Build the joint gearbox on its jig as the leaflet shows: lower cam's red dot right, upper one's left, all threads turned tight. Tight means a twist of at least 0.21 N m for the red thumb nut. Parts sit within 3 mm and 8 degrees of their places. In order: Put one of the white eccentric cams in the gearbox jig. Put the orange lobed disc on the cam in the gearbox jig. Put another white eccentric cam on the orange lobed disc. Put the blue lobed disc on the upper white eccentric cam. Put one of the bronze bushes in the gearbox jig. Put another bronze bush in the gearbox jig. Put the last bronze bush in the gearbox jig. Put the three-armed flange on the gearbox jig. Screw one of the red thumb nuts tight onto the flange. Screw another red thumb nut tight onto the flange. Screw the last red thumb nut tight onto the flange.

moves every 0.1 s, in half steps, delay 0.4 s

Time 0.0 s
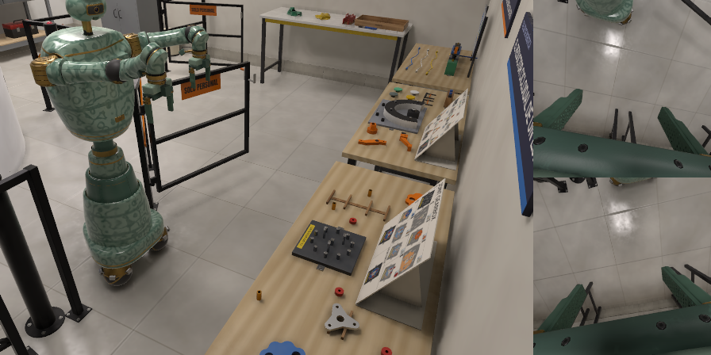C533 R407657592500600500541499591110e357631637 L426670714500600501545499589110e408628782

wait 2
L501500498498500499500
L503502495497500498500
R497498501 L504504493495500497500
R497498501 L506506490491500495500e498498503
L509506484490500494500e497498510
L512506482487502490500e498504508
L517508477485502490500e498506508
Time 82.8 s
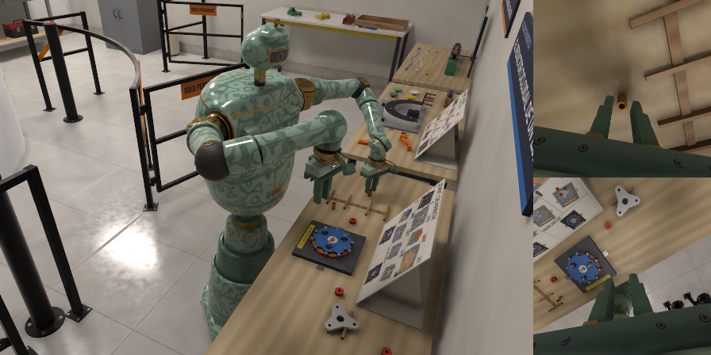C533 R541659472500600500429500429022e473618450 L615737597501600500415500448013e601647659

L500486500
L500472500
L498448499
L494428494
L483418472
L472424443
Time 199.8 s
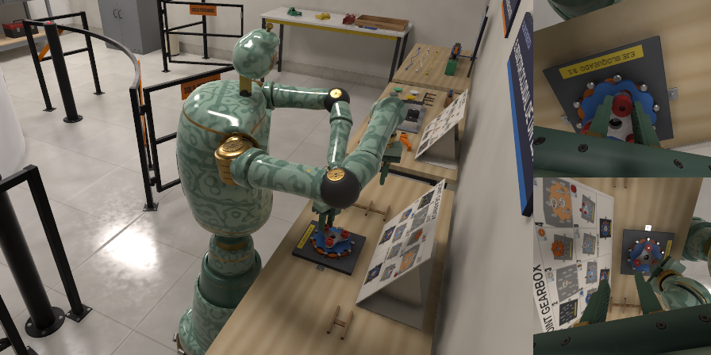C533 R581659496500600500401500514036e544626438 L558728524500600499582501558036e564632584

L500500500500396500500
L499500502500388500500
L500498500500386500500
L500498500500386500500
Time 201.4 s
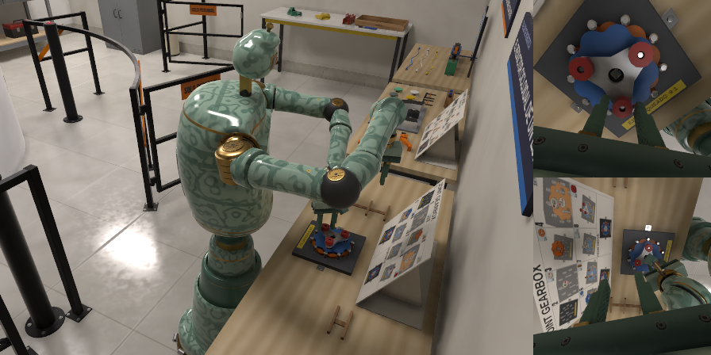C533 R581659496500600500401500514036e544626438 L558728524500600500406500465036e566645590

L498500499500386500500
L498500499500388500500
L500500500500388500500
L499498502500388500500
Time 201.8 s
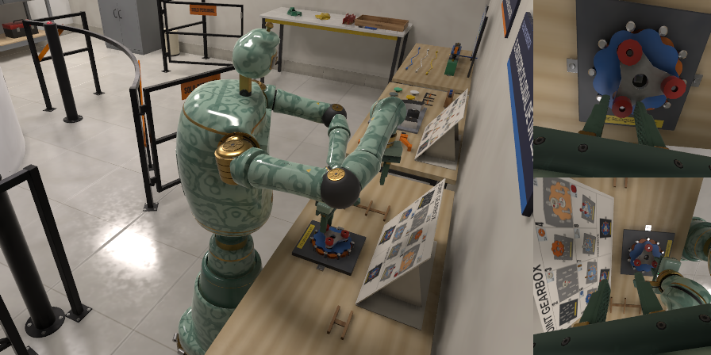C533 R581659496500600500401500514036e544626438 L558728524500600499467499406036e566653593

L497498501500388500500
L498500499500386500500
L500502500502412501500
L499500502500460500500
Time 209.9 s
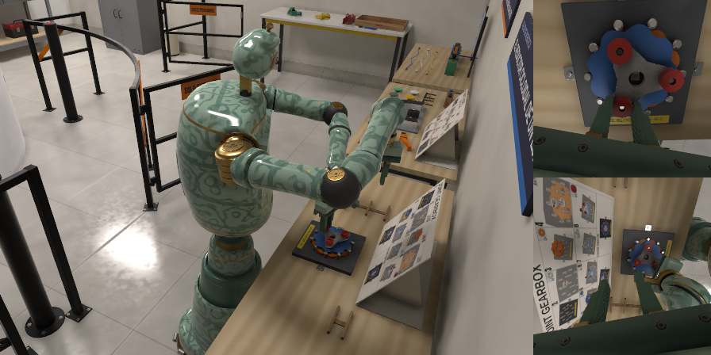C533 R581659496500600500401500514036e544626438 L558728524499600500421499439026e566647591

L500500500498604499500
L500500500498604499500
L500500500501604498500
L500500500501604498500
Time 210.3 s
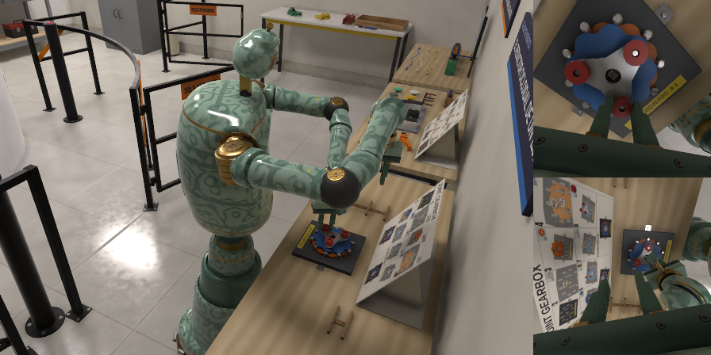C533 R581659496500600500401500514036e544626438 L558728524499600500401499515026e566642588

L500500500499604497500
L500500500498604499500
L501500498500604500500
L501500498501600498500
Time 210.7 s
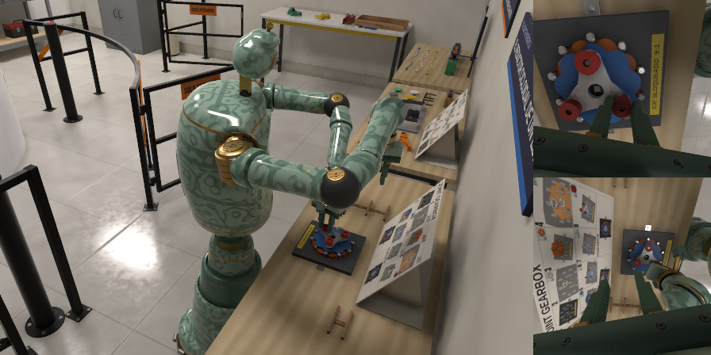C533 R581659496500600500401500514036e544626438 L558728524499600500442500581026e565637586

L501500498499584497500
L501498498500562500500
L501498498500534500500
hold
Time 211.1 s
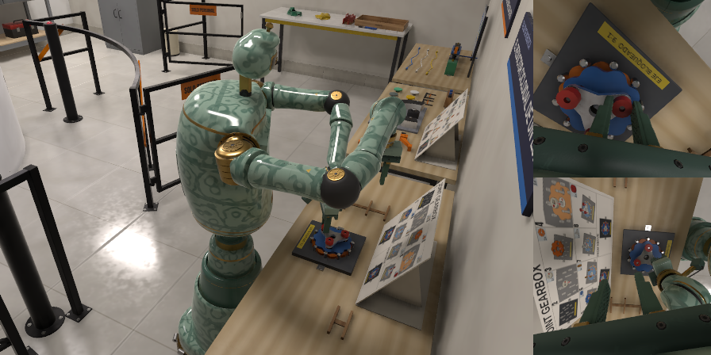C533 R581659496500600500401500514036e544626438 L558728524500600500516500599026e565634584

hold
L500498500498504499510
hold
L500500500500502500500
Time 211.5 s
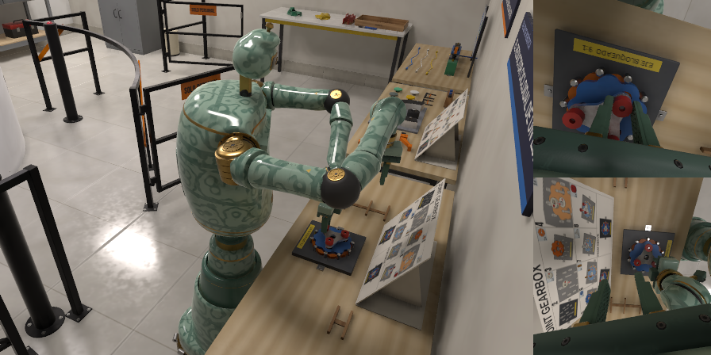C533 R581659496500600500401500514036e544626438 L558728524500600500542500591026e564633584

hold
L497498501
L497488501
L499474502
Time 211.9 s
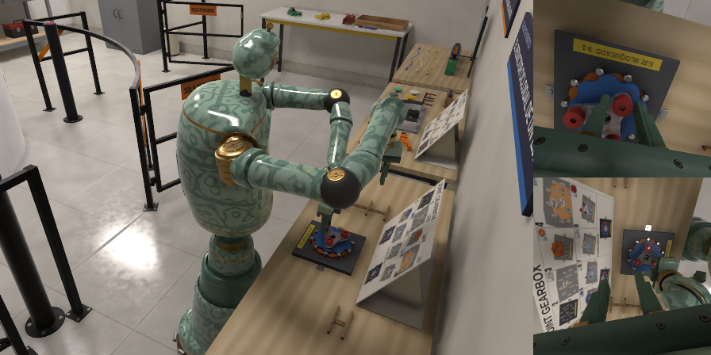C533 R581659496500600500401500514036e544626438 L558728524500600499544501590036e564633584

L499452506
L498432515
L496424537e501446548
L493420558502500501524e499444568
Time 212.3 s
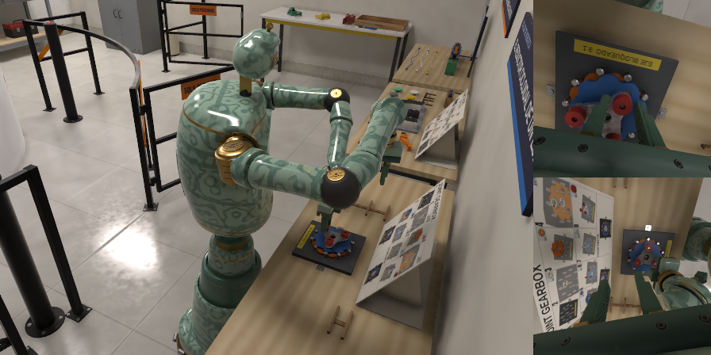C533 R581659496500600500401500514036e544626438 L558726524500600499544501590036e564631584

L492422573
L491428578
L492432573
L494440565
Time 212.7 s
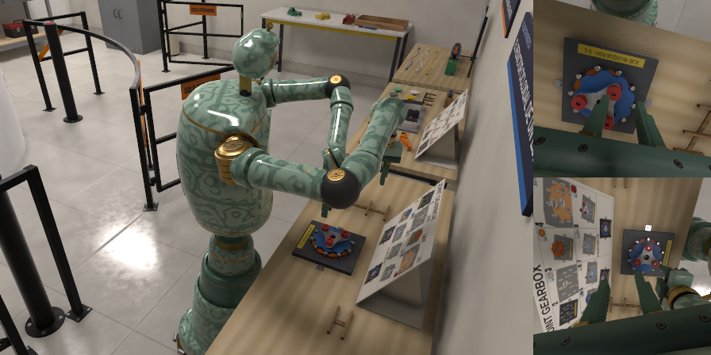C533 R581659496500600500401500514036e544626438 L557709531500600499544501590041e564619595

L494456547
L497474530
L498488515
L498496503500500500500
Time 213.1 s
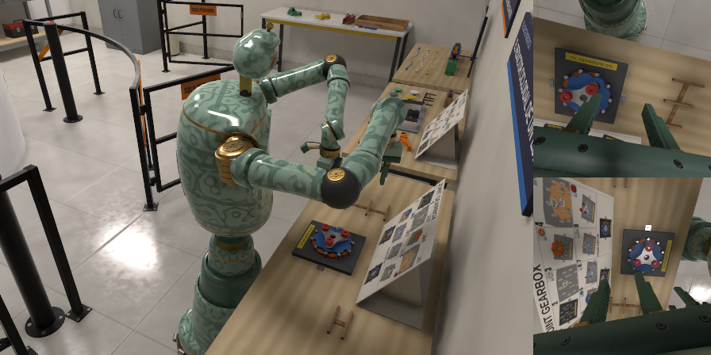C533 R581659496500600500401500514036e544626438 L556694547500600499544501590060e561608613

hold
hold
L499500502
hold
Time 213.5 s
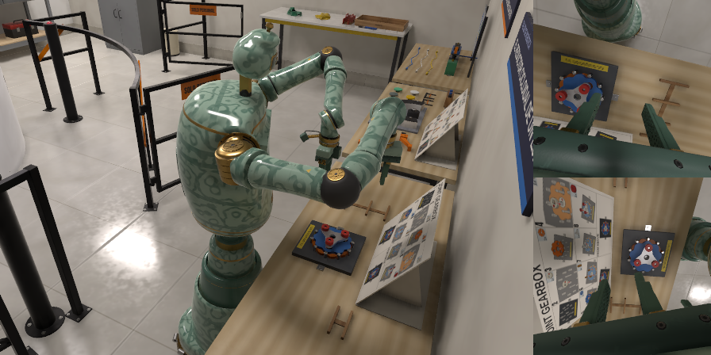C533 R581659496500600500401500514036e544626438 L556691551500600499544501590060e559606617

hold
hold
hold
hold
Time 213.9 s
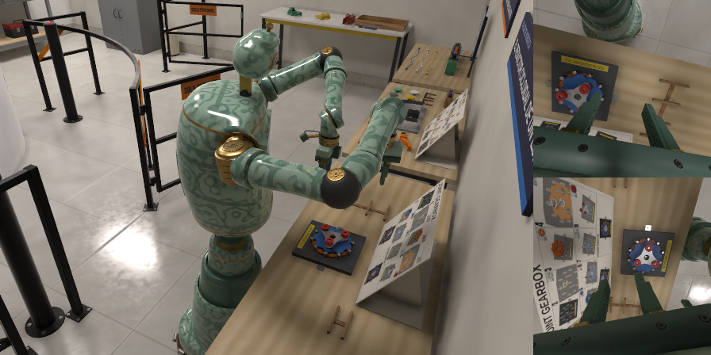C533 R581659496500600500401500514036e544626438 L556691551500600499544501590060e559606617

hold
hold
hold
hold
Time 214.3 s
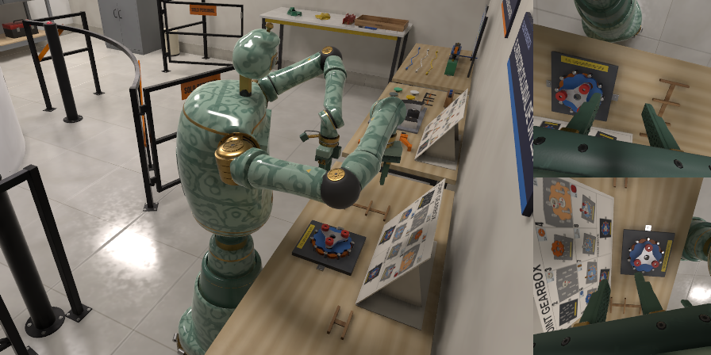C533 R581659496500600500401500514036e544626438 L556691551500600499544501590060e559606617

done
